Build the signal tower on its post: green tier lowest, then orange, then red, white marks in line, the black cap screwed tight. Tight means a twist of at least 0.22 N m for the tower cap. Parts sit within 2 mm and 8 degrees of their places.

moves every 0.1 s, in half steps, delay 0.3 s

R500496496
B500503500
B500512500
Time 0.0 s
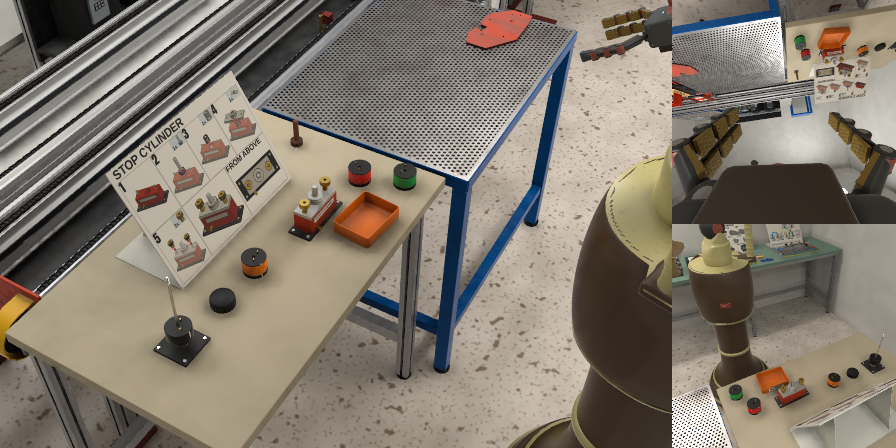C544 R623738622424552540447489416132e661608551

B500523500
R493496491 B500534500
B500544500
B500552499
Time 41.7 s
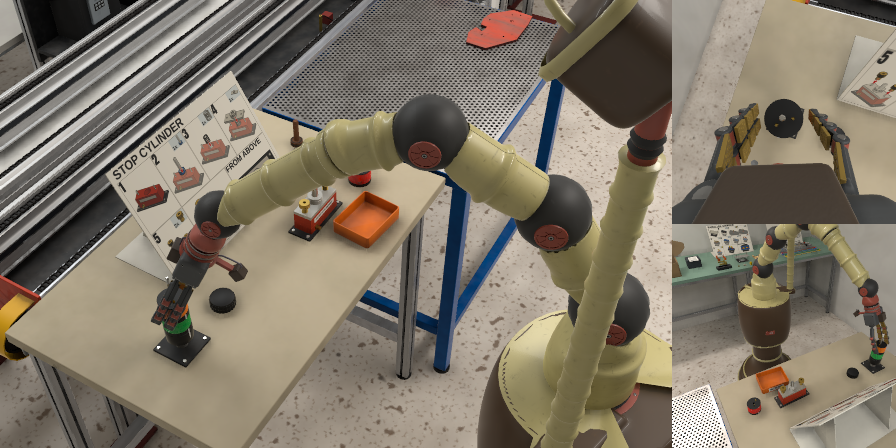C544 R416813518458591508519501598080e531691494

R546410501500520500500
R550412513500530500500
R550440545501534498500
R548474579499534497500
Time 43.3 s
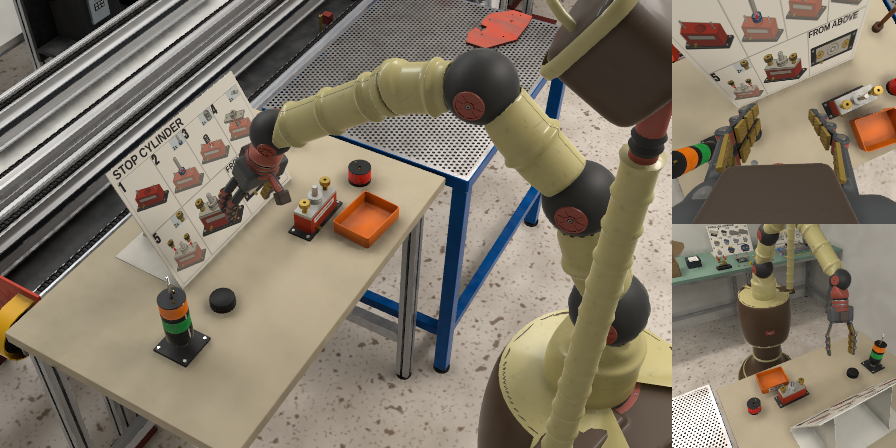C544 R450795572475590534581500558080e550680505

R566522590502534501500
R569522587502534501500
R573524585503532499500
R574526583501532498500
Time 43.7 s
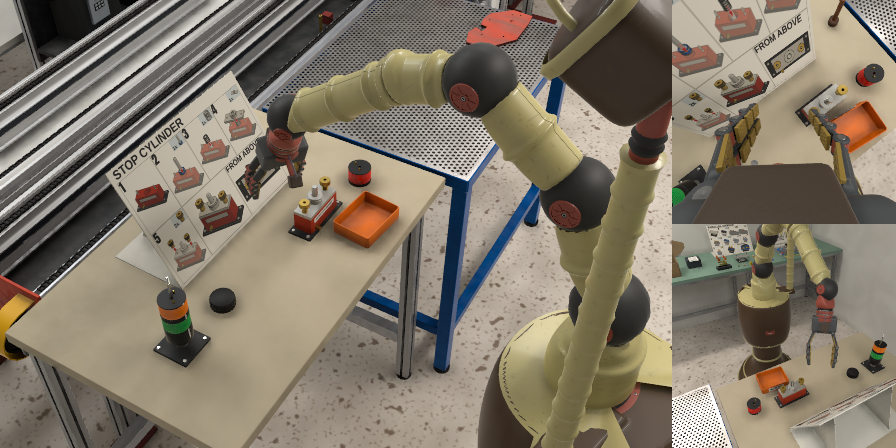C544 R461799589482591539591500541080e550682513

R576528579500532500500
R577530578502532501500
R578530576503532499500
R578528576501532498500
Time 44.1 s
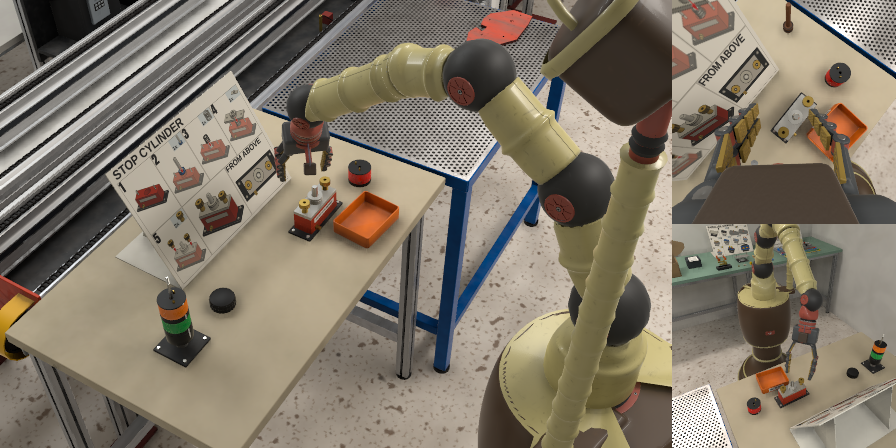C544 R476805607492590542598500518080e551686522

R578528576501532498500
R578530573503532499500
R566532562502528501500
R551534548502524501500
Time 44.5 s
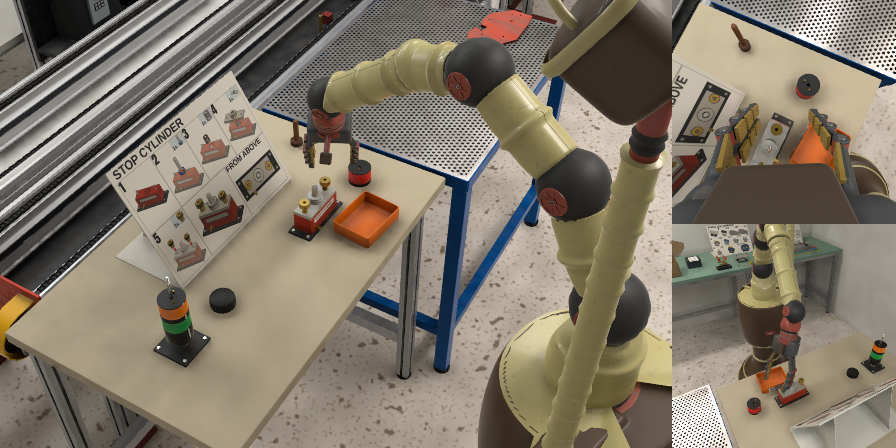C544 R493813625503591542600500492080e553691531

R530532527501518498500
R513526510501512498500
R504514500
hold
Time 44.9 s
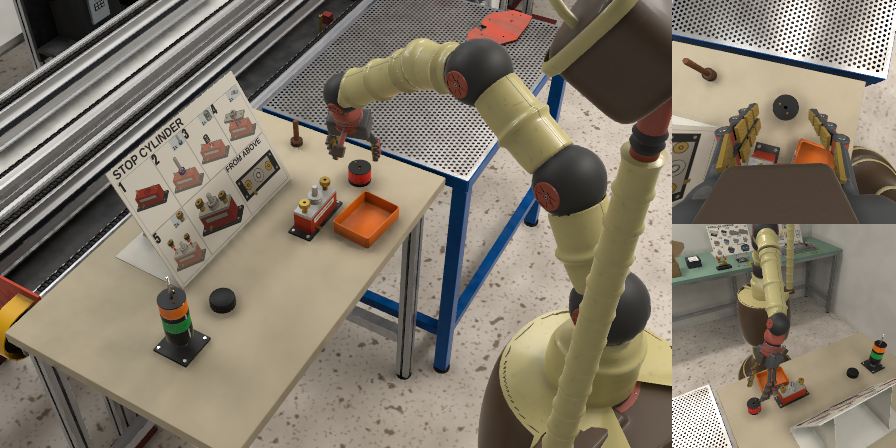C544 R505819637511590541597500474080e554698540

R501496498502500501500
hold
hold
hold
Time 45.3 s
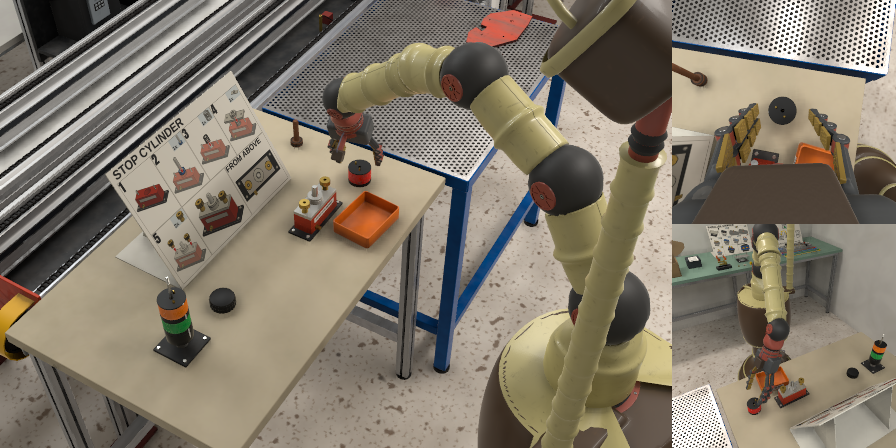C544 R507823638514590541595500469080e553701542

hold
R501496498
R499496497
hold
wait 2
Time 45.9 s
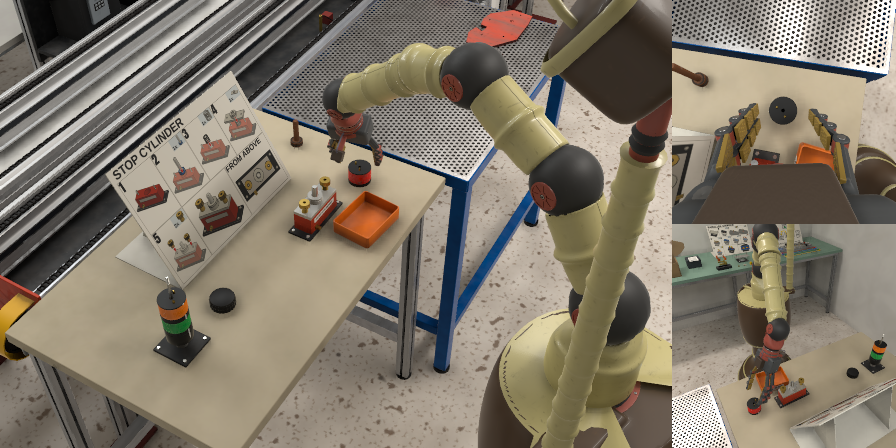C544 R506823638514590541595500469080e553701542

R502510504
R503524506
R504536509
R505538512
R506540510
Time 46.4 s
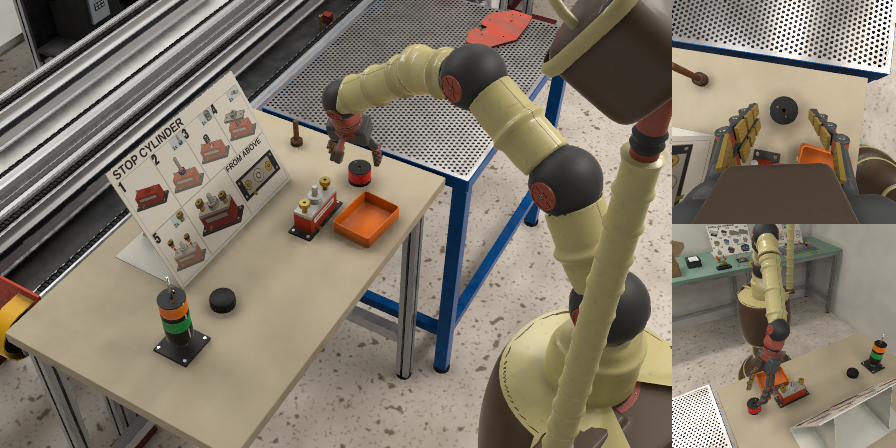C544 R506825638514590541595500469080e552701542

R506538510500500500464
R505530507
R504524505
R503510502
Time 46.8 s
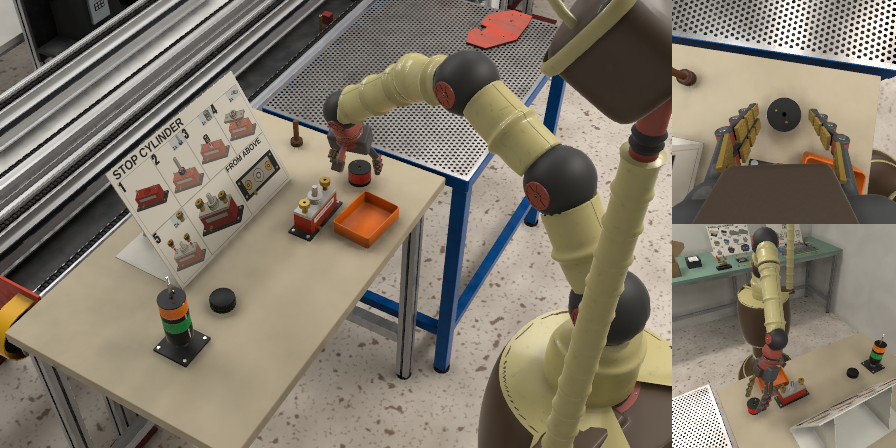C544 R507834641514590541595500469080e551707546

hold
hold
hold
hold
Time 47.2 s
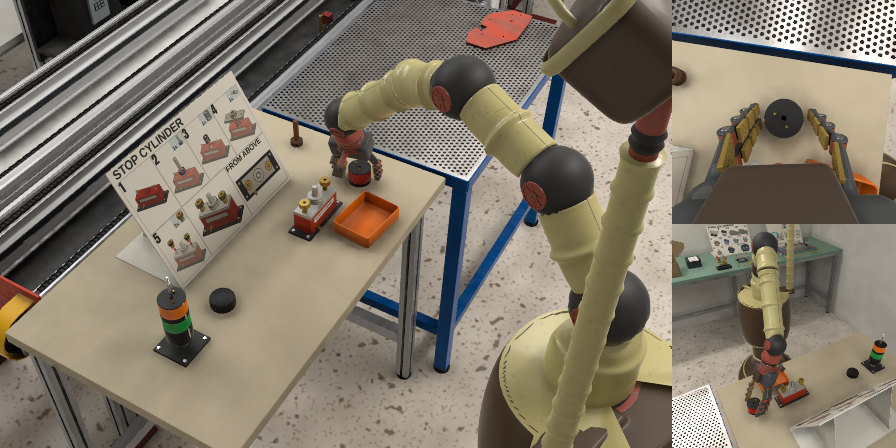C544 R507839642514590541595500469073e550711548

hold
R500484500
R501470498
R501452498502494501500
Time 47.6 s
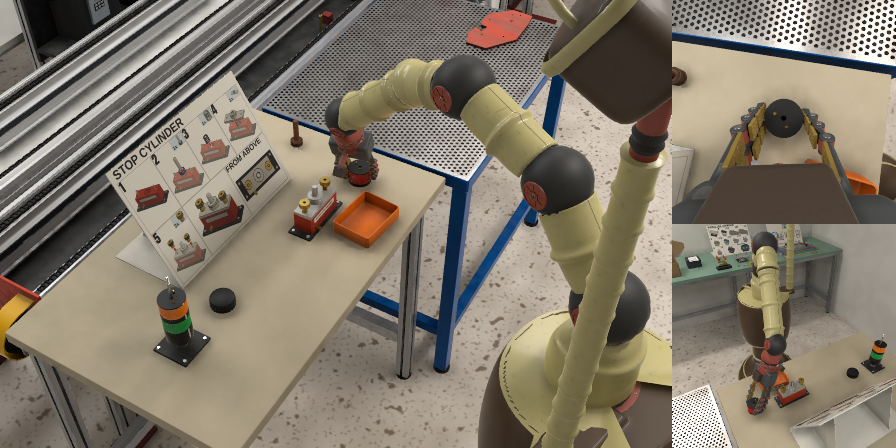C544 R507838642514590541595500469055e550710548

R502446497500486500500
R499438495500478500500
R496440491500474500500
R492448486500474500500
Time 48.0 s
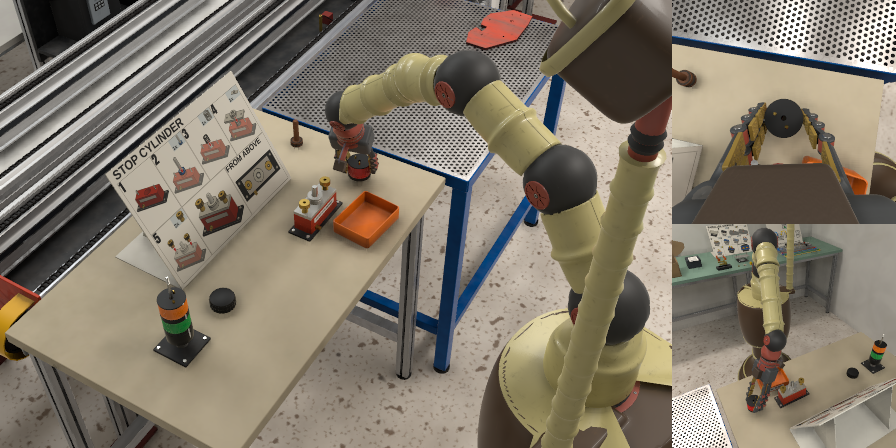C544 R507832642512590542596500472055e551707547

R490460482498480499500
R490472485500486500500
R495482488500490500500
R499488495
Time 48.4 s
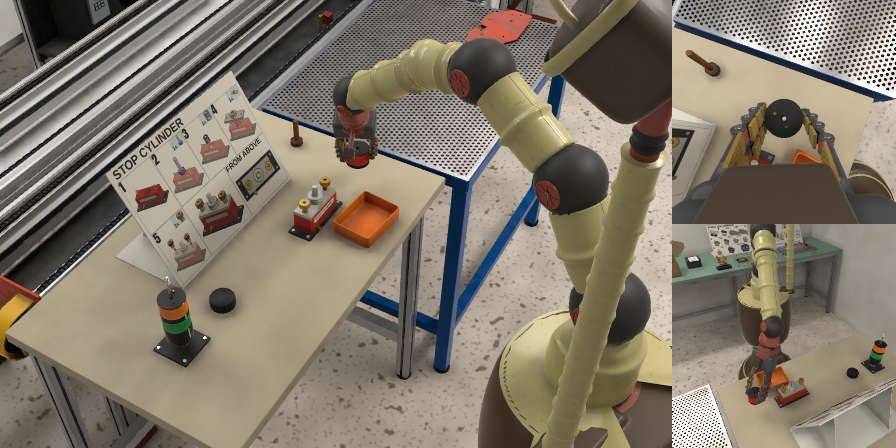C544 R506821640504590544599500489055e556699542

hold
R501496498
hold
R500494496
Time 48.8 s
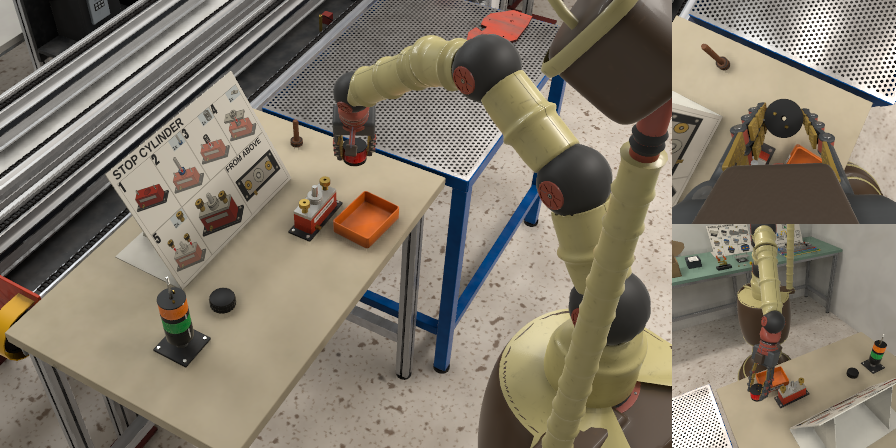C544 R504818638502590544600500495055e557695540

R494486490500494500500
R488478481500486500500
R478464466500478500500
R471454455500472500500
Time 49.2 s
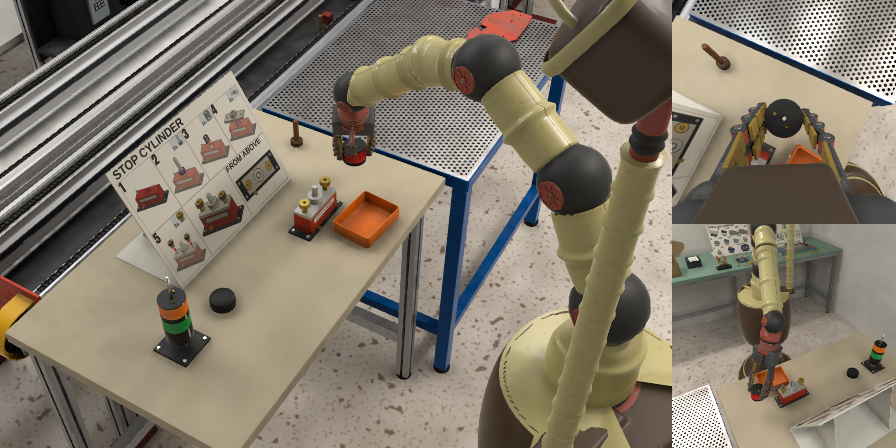C544 R504818638502590543600500496055e557695540

R463444448500466500500
R459440443499464502500
R458438441499462502500
R458440441500460500500
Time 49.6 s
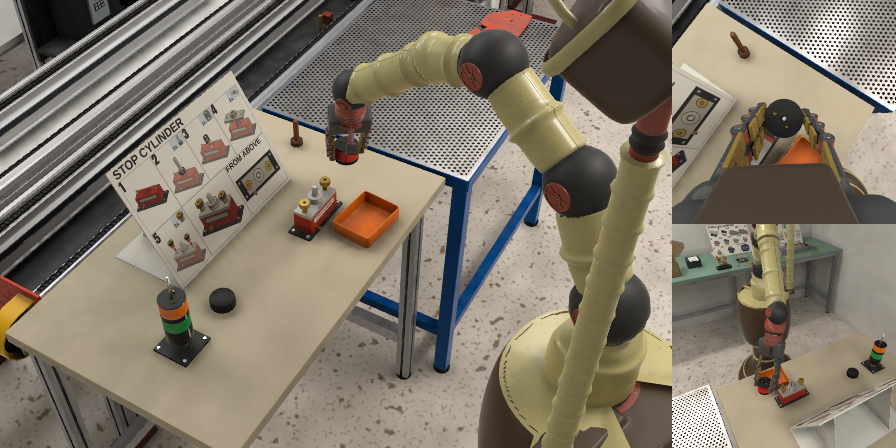C544 R499812632496590544599500510055e559690534

R458440441498460499500
R458438441497460501500
R460438442497460501500
R460440442499460502500
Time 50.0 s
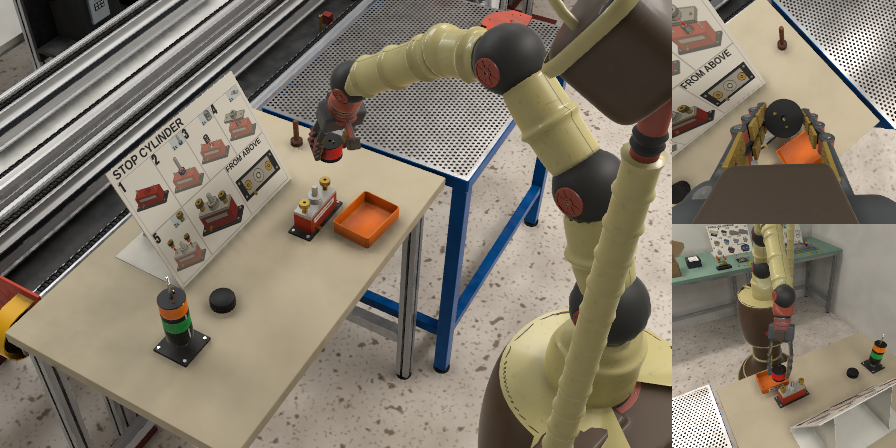C544 R490800620484590541593500537055e562682525

R458438441500460500500
R458440441500460500500
R457442440497460501500
R457444440497460501500
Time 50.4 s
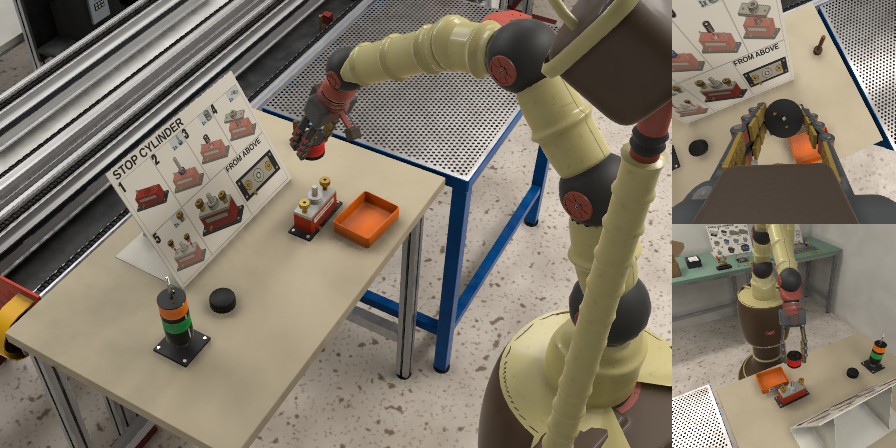C544 R481788608473590535579500562055e566676518

R458448438499460502500
R459454436499460502500
R457460435499460502500
R456462437497460501500
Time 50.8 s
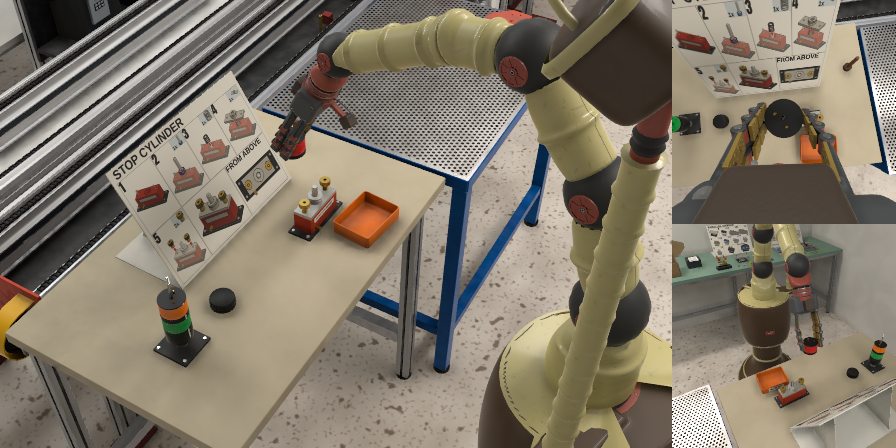C544 R470775594464590524555500583055e568672512

R454468436498460499500
R455474434500460500500
R453480431499460502500
R453482431499460502500
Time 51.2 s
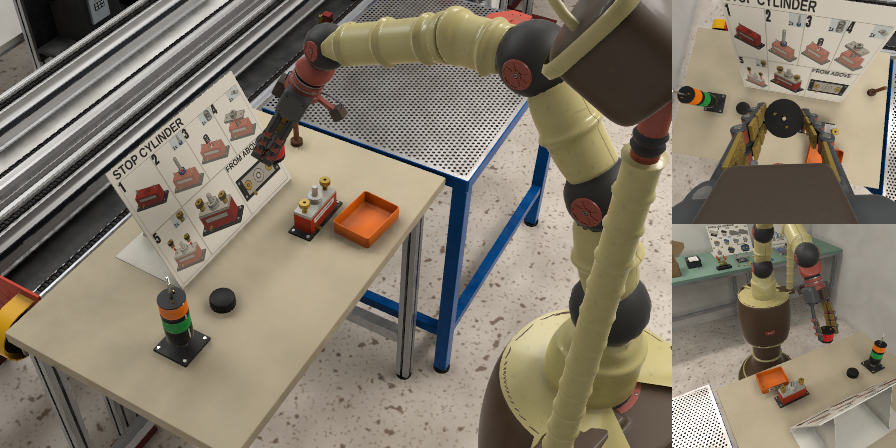C544 R461768581458590513529500596055e568671509

R453486431499460502500
R453492431499460502500
R452496428497460501500
R452500428497460501500
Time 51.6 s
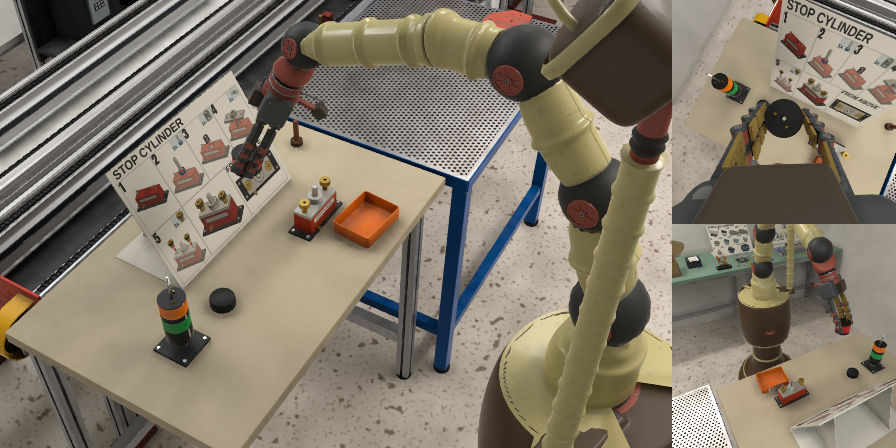C544 R450764566457590500501500600055e564671508

R452506428499460502500
R450510427499460502500
R450512427499462502500
R451512425499462502500
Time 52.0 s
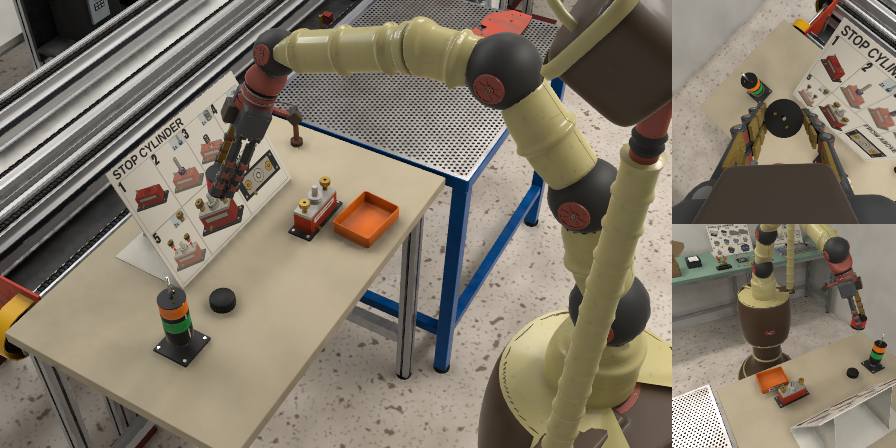C544 R439764551458590487472501596055e557675507

R451512425499460502500
R450512427499460502500
R450512427499462502500
R454514429499462502500
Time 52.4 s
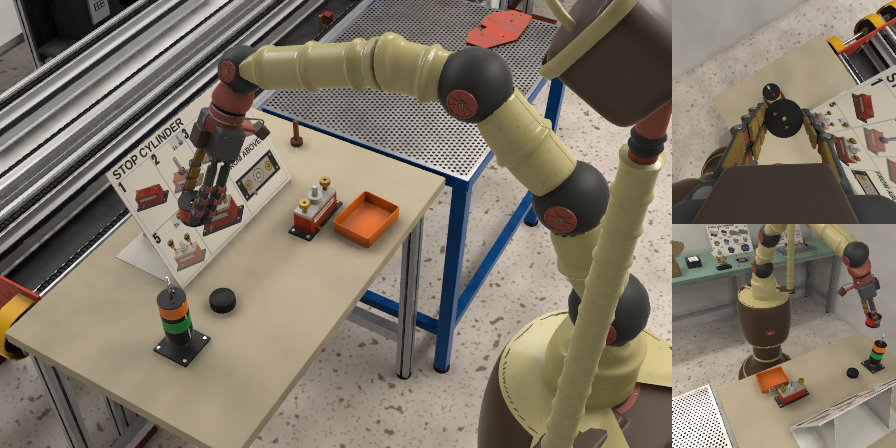C544 R428768536464590476446501584055e547680507

R464518442499466502500
R477524461499470502500
R491522481499480502500
R500518493500486500500
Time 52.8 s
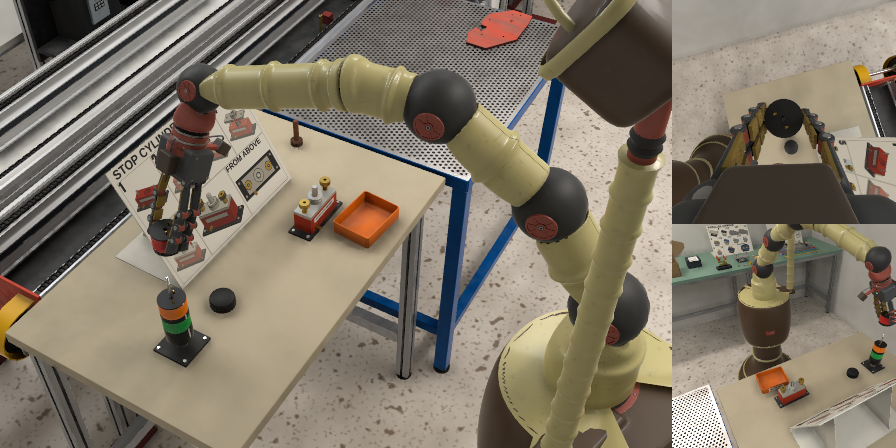C544 R417771521472590466425501566055e535689506

R504508498
hold
hold
hold
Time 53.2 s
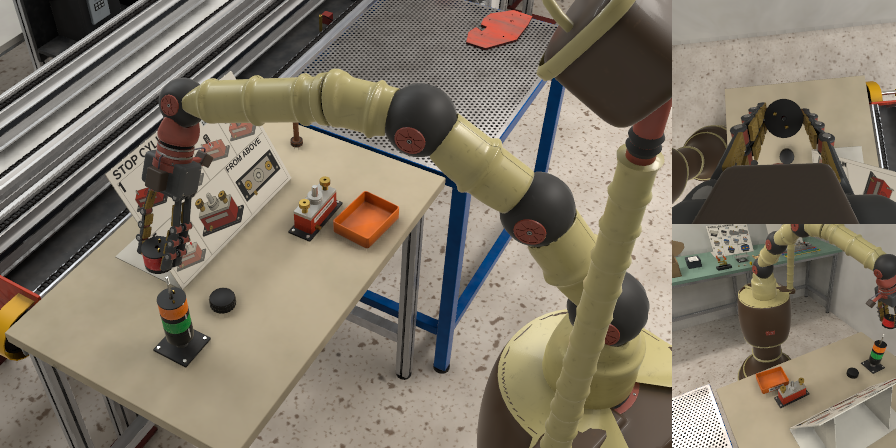C544 R415776517477590463417501555055e529695506

hold
hold
R506496501
hold
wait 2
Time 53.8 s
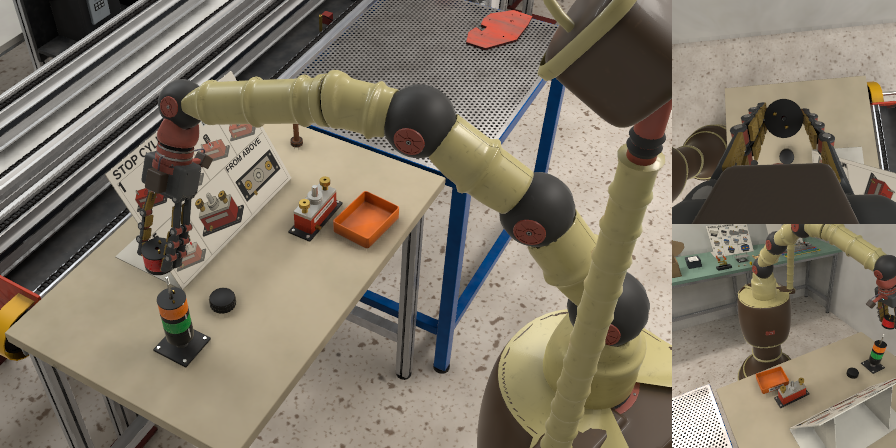C544 R415777517477590463416501555055e528695506

hold
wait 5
R505508503
R506522506
R508530507
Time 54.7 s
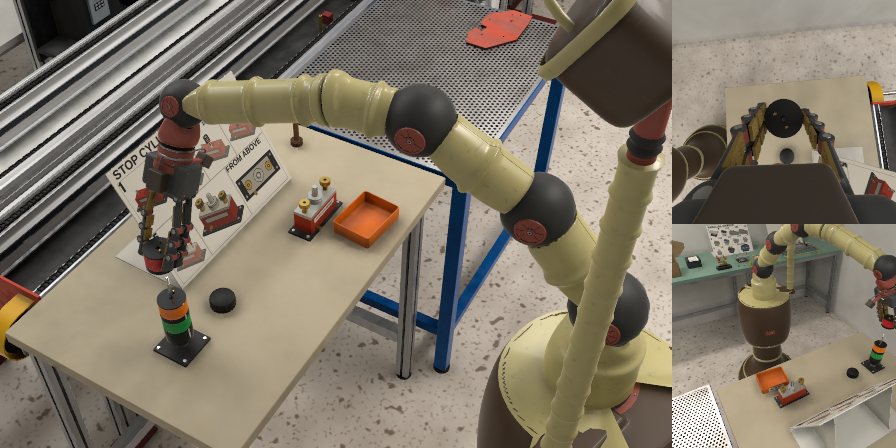C544 R415777517477590463416501555055e529695506

R507528504
R506524501
R504522500
R504516500
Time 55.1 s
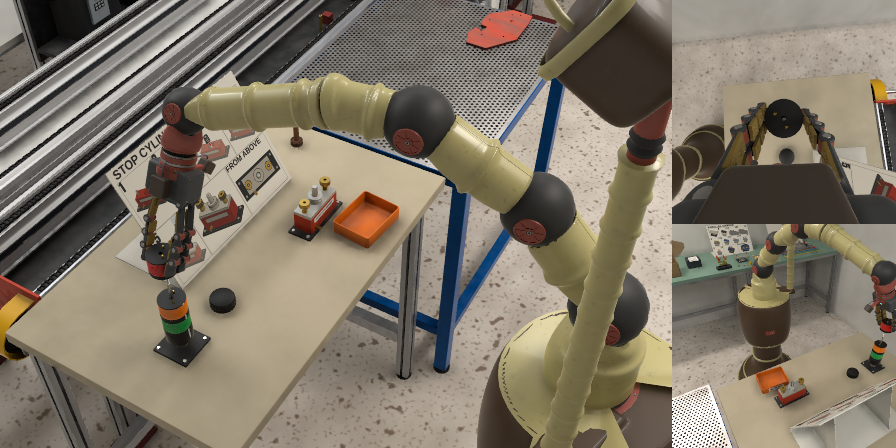C544 R415782518477590462416502555055e528696507

R504512500
R503508502
R504508500
hold
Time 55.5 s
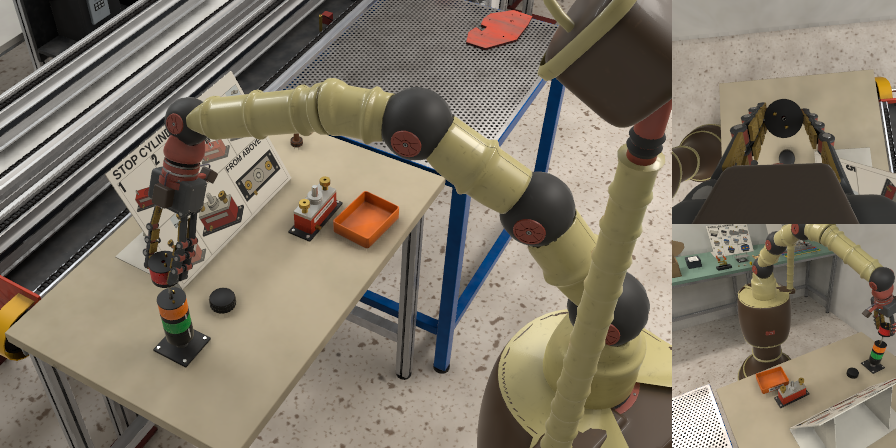C544 R416787518477590462416501555055e528697507

R503498499
hold
hold
R504512500
